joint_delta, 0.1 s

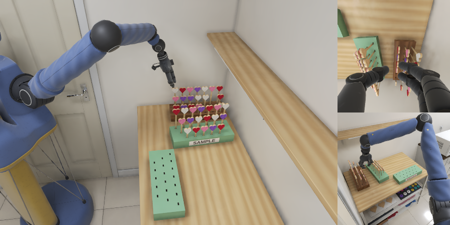R joints -10 129 1 105 -63 16 87, 656 -722 334, 19 -24 -95, 85 52 4, 22, tips 0 -23 176, 15 22 178, -15 22 178. Torso joints 698. Base. Camera -531 -1324 1119, 70 37 -61, 47 -88 0

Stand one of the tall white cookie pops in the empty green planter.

R474510517492505496511501i500500500m500500500 B500500500
